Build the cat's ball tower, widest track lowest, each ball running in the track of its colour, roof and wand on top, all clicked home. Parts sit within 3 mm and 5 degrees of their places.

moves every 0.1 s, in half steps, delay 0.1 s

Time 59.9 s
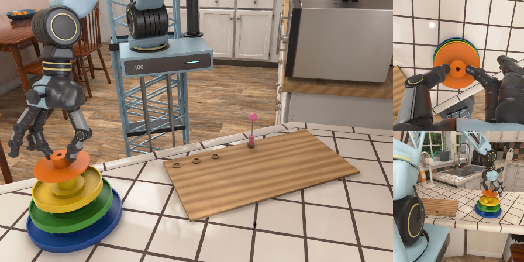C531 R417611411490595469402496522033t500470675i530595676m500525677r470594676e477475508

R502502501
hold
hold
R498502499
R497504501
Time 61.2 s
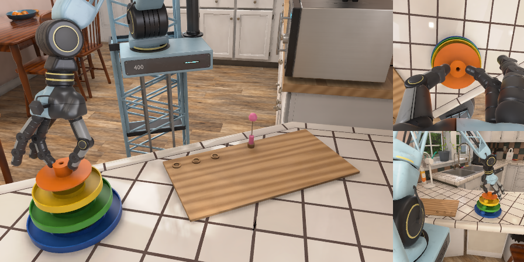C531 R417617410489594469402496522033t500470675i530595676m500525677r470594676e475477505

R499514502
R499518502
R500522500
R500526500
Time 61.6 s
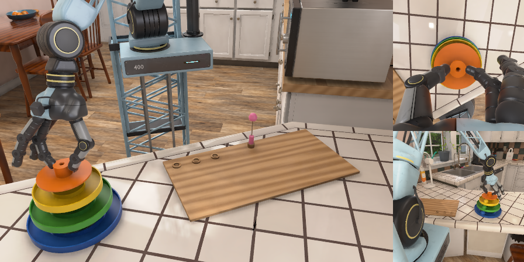C531 R417617411489594468402496522033t500470675i530595676m500525677r470594676e475477505

R500530500
R498500499500500500500
R498500499502500501500
hold
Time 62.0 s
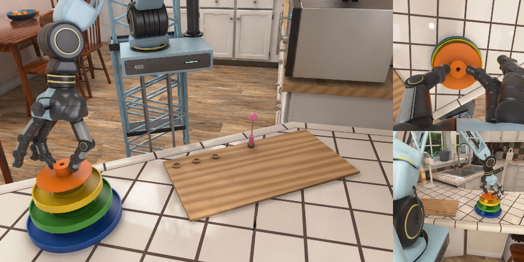C531 R417617411490594468402497522033t500470675i530595676m500526677r470594676e475476505

hold
hold
hold
R497500501
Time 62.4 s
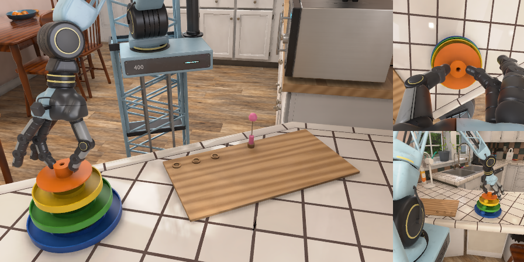C531 R417617411489594468403496522033t500470675i530595676m500526677r470594676e475477505

R497496501
hold
Rt500528490m500460481
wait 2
R498498499t500515496m500478493
R498500499t500500499m500499500
Rt500499500m500501500
R498498499
R498482499t500500499
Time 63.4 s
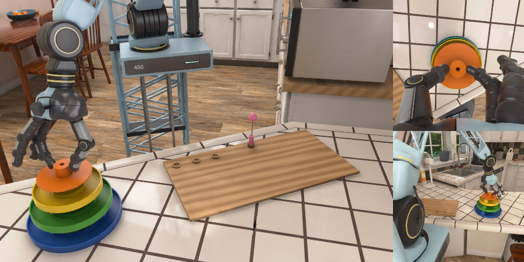C531 R417617411489594468403496522037t500467675i530595676m500527678r470594676e475476505

R501466503t500501500i500502499r500502499
R516454513500496500500t500499500i500504498m500503500r500504498
R538454526500492500500i500512494m500504500r500512494
R563466539500490500500i500516491r500515492
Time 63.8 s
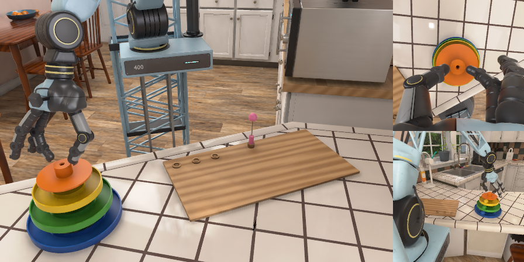C531 R418611412489594468402496521037t500467675i530596675m500528677r470596675e476474509

R583482552500486500500i500516490m500503500r500520488
R591494559500482500500i500515490r500514491
R593498560500482500500i500511492r500511492
R593502560501480498500t500499501i500509493r500508494
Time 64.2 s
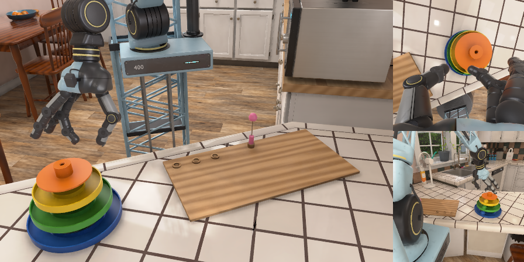C531 R434606422492594466401496511043t500466675i530615665m500532678r470616664e479465524

R594504561503478499500i500506495r500506495
R592502562501478498500
R594504561500478500500
R594506561500478500500r500504497
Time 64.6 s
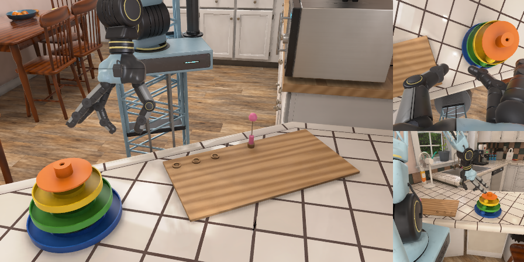C531 R457606436499594465400496494044t500465676i530624657m500532678r470622660e480458540

R594506561501476498500
R592506562501476498500r500503497e498486545
R590508561501476498500
R594508561500476500500
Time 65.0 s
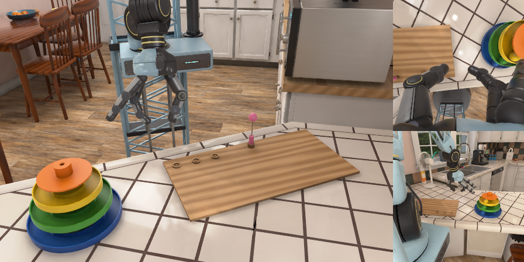C531 R478608449504594465403496476044t500465676i530624657m500532678r470625657e480455550

R593508560500476500500
R593510560501476498500
R593512560501476498500
R593512560501478498500
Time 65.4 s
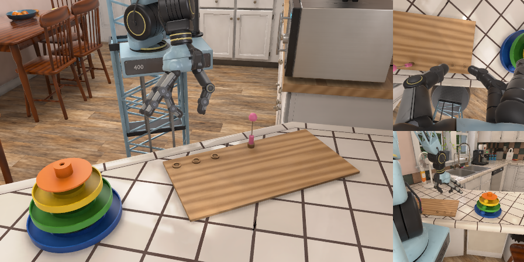C531 R498610462510594467409495460044t500465676i530624657m500532678r470625657e480454557

R593510560499478497500
R593512560501480498500
R591516559501480498500
R591524559501482498500
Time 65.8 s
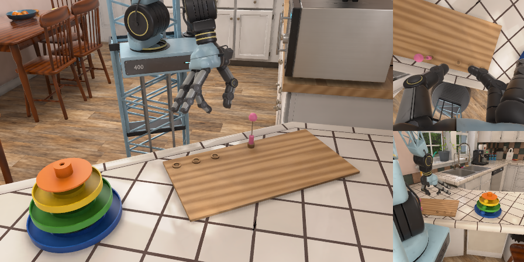C531 R518613475516594468416496446044t500465676i530624657m500532678r470625657e484454561

R584532555498484499500
R564538542498486499500
R544542529501490498500
R529542518501492498500
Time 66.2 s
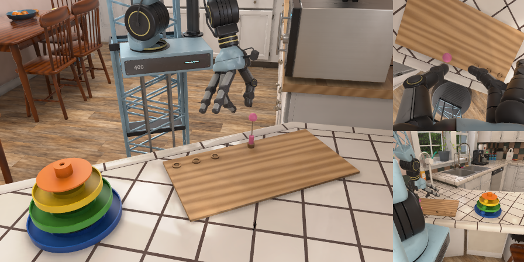C531 R533619484518593469422495437044t500465676i530624657m500532678r470625657e491456559

R518538510
R509536505501498498500
R502526501
R500514500
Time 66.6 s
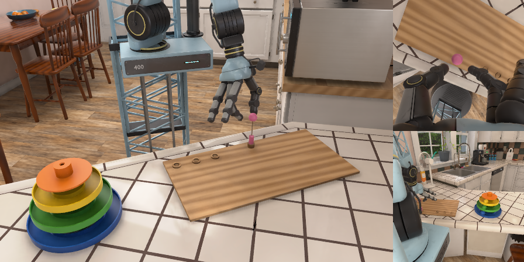C531 R538629487520593470425495435044t500465676i530624657m500532678r470625657e493460547

hold
hold
R498500499
hold
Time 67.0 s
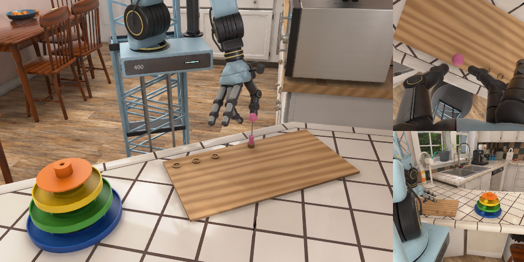C531 R538630487520593471425496434044t500465676i530624657m500532678r470625657e493460545

Rt500501500
R503508499t500504500m500497501
R507522499t500504499i500499501m500495499r500499501
R510538494t500512497i500495505m500484496r500494505
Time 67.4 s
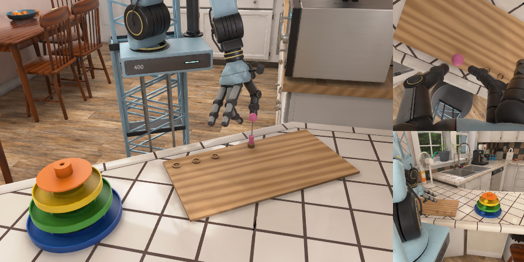C531 R538631487520593471425496435043t500466676i530624657m500532678r470625657e493461545

R511546488t500503500i500501500m500499500r500500501e505530425
R512548486t500504501m500499502r500501499e503534424
R509544487t500502501m500500502e508532436
R509534491t500504501e508526452
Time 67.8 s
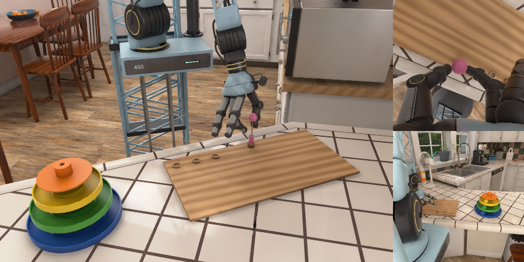C531 R541642485520594471425496435030t500473676i530624658m500526678r470623658e496468529

R507522492t500505500m500495500r500501499e504518468
R501512494t500505500m500493500e502512480
R501506498t500505500m500495500e500506488
Rt500505500m500495500e499504493
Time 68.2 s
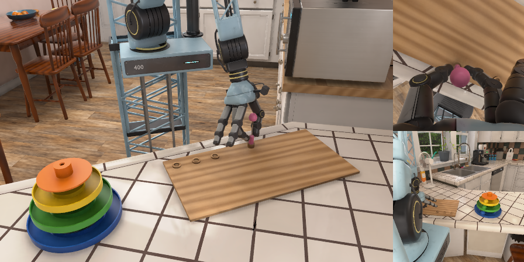C531 R542646483520593471425496434020t500477676i530624658m500521678r470624657e497471524

R500502500t500505500m500495500
Rt500506498i500499500m500491497r500499501
Rt500516493i500497503m500476488r500495505
Rt500524488i500493505m500463479r500493506
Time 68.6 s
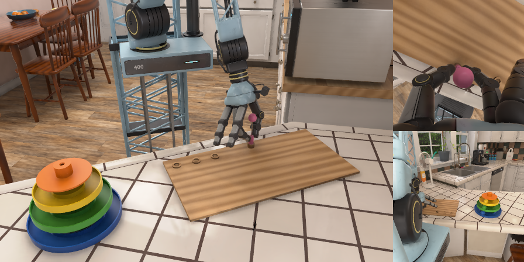C531 R542646483520593471425496434012t500481676i530622660m500516678r470624657e497471523

R500490500t500523489i500492506m500466481r500493506
R500474500t500525488i500492506m500463480r500492506
R487456495500502500500t500525487i500492505m500462478r500492506
R468442483500506500500t500526487i500492505m500461478r500492506
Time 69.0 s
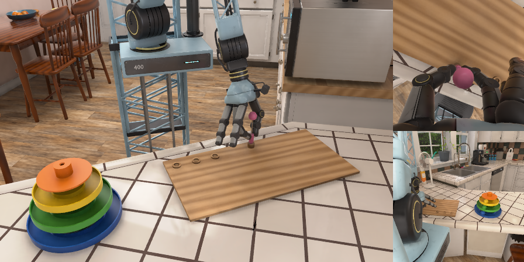C531 R542643483521593471424496435009t500483675i530613666m500515677r470615665e495468529

R445440467500510500500i500492505r500492505
R427448455500514500500i500492505r500492505
R414458448500516500500i500492505r500494504
R409464445500520500500i500494503r500494504
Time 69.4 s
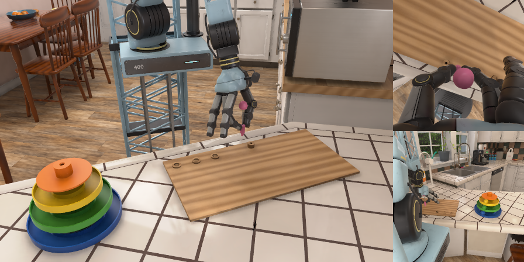C531 R529631476519593469419496441009t500483675i530603673m500515677r470605671e486461538

R408466447499520502500
R408466447499520502500r500499500
R409468445501522503500i500497501m500462478
R407470445501522503500
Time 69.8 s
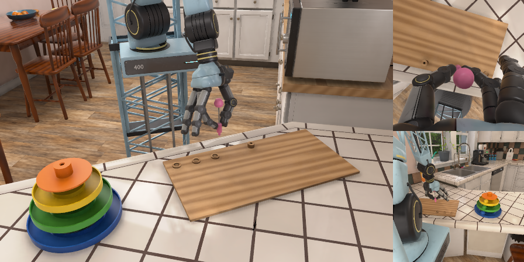C531 R509623464514593467411497454009t500483675i530598675m500515677r470601674e481457543

R411470446499522502500i500497501r500497501
R407470445499524502500
R407472445499524502500m500461478r500496502
R410472444499524502500r500496502
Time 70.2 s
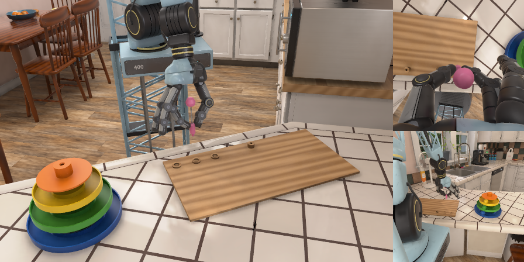C531 R489616453508593465405497469009t500483675i530594676m500515677r470599674e479457544

R407472445500524500500
R407472445500524500500
R407474445499524502500
R410474444499524502500
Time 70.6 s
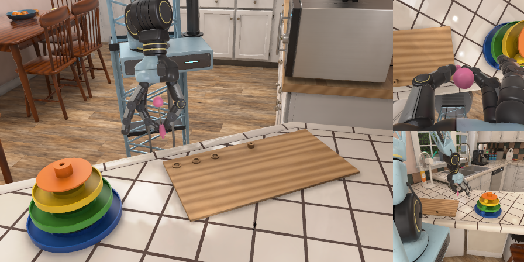C531 R469610441502593464401497486009t500483675i530594676m500515677r470596676e478458540

R407474445499522502500
R406476444501522503500
R407476445499522502500
R407476445499520502500
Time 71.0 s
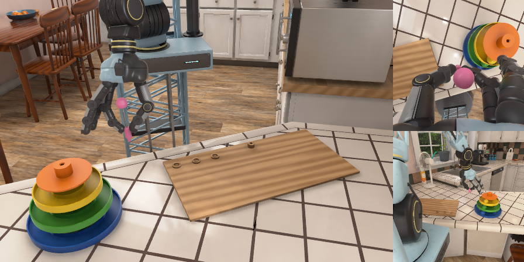C531 R451605431496593465400497501009t500483675i530594676m500515677r470596676e478460535

R406478444500518500500
R406480444500518500500
R412488445499516502500
R420498451499512502500
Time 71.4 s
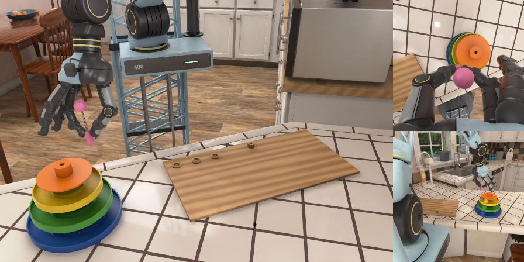C531 R431600419492594466401497515009t500483675i530594676m500515677r470596676e477464525

R440514465499508502500
R465528481497504501500
R488526493497502501500
R496516498
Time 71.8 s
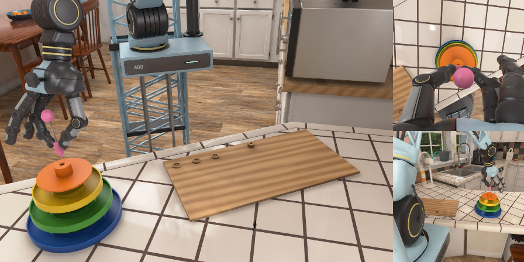C531 R417603411489594466402496522009t500483675i530594676m500515677r470596676e474469514

hold
hold
hold
hold
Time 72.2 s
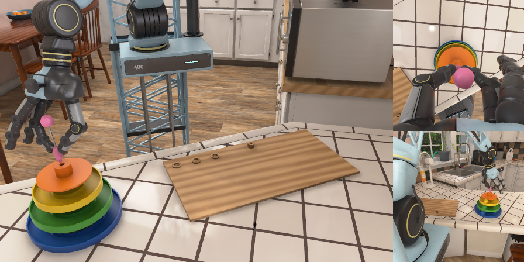C531 R417605410488593466403496522009t500483675i530594676m500515677r470596676e473470513

hold
R502504501500500504500
R502508501500500509500
R504510502501500507500
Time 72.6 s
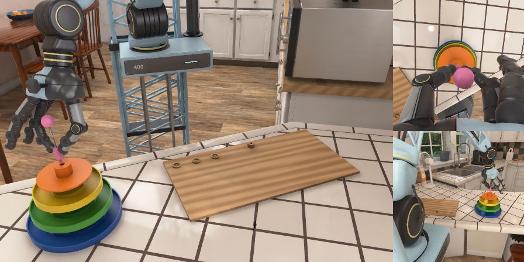C531 R417606411486593466403493522009t500483675i530594676m500515677r470596676e475471513

R502510501
R497512501
R498512499
R500512500
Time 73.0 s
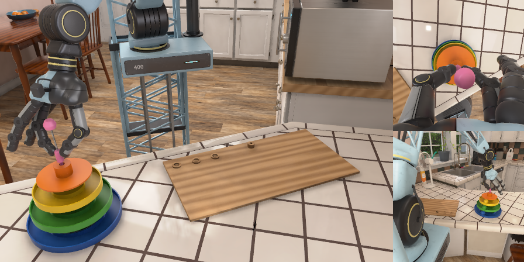C531 R417608411484593466403492522009t500483675i530594676m500515677r470596676e476471512

R500516500
R498514499
R499510502
R500516500
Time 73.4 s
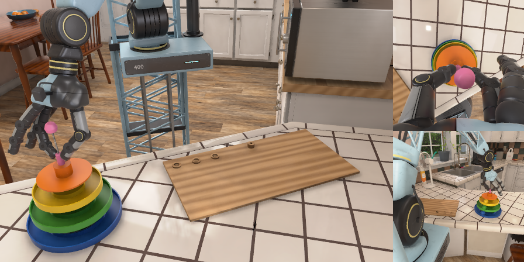C531 R417610411484593466403492522009t500483675i530594676m500515677r470596676e476472511

R500520500
R497524501
R498500499500500500500
R498500499
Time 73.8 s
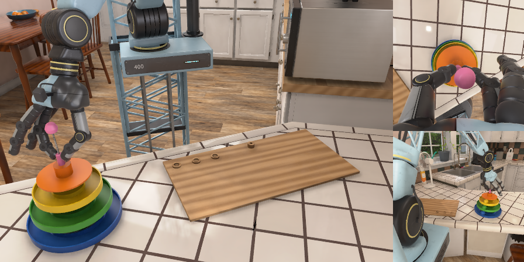C531 R418610411484592465403492522009t500483675i530594676m500515677r470596676e476472511

hold
hold
hold
hold
R497498501502500501500
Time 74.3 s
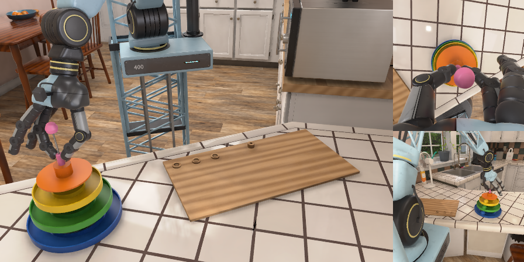C531 R418610411484592465403492522009t500483675i530594676m500515677r470596676e476472511

R497496501
hold
R497496501
hold
hold
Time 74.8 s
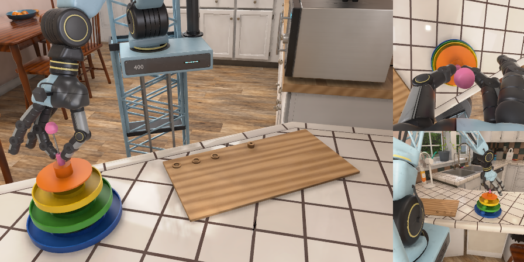C531 R417610411484593466403491522009t500483675i530594676m500515677r470596676e476472511

R497498501t500514495m500479491
R497500501t500501500m500499500
Rt500499500m500501500
R498500499
Rt500500499m500500499
R500498500t500500499m500501499
R500490504t500496499i500502499m500505500r500502499
R501480510t500491500i500515492m500510501r500515492
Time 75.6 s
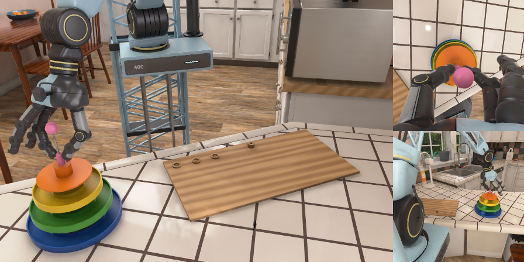C531 R417609411484593466403491522015t500479675i530594676m500517677r470596676e476472511

R506466522t500486500i500517491m500512501r500521487
R512452532t500496501i500516490m500502501r500520487
R520436543t500498500i500515489m500502500r500514490
R522426551t500498500i500513490m500503500r500509493
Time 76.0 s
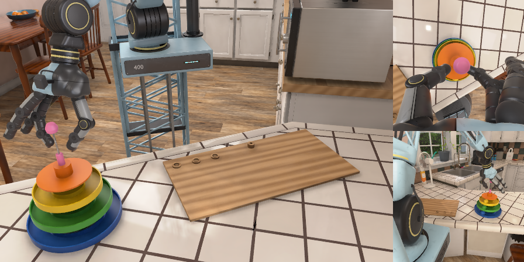C531 R419603415484593466403491522034t500470675i530610668m500527678r470615665e477468518

R526424557t500494500i500509494m500507500r500505496
R525428555t500498500i500505496m500502500e486456593
R521442546t500497500i500502498m500503500r500502498e477464579
R513458535t500498500e484478558
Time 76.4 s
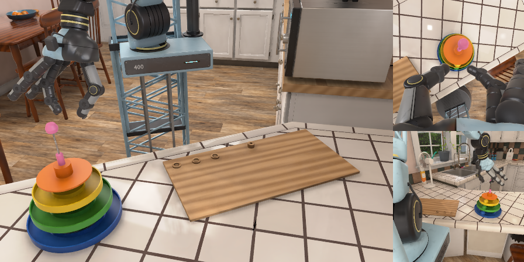C531 R424587426484592465403491522041t500467676i530623658m500531678r470623659e477459537

R510476519t500494500m500506500e495490534
R506488510t500492500m500508500r500503497e499496515
R501494503t500489500i500501500m500510500e500498504
R502498501t500491500m500509500
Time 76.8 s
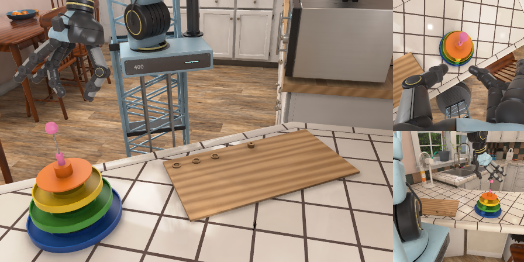C531 R426580431484593466403491522050t500462676i530624657m500536678r470622659e475455546

hold
hold
hold
hold
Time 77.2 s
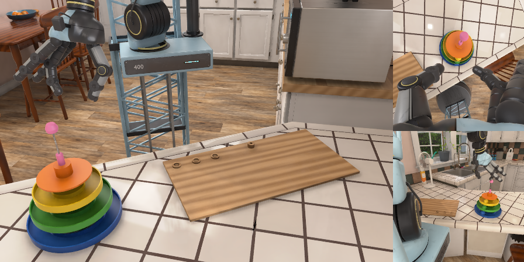C531 R427580432484593466403491522067t500454676i530625657m500544678r470622659e475455547

hold
hold
hold
hold
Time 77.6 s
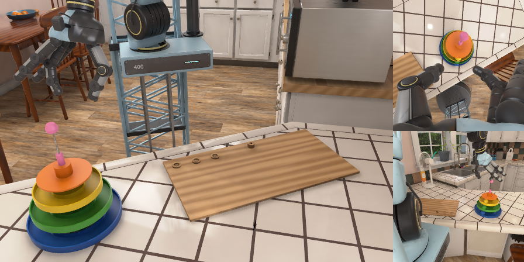C531 R427580431484593466403491522067t500454676i530625657m500544678r470622659e475455547

hold
hold
hold
hold
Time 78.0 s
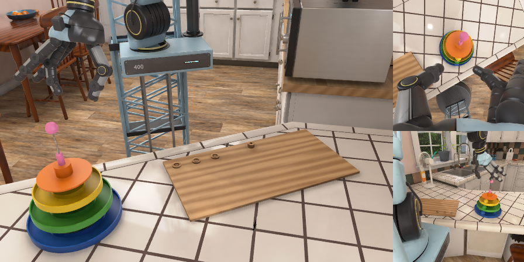C531 R427580431484593466403491522067t500454676i530625657m500544678r470622659e475455547

done
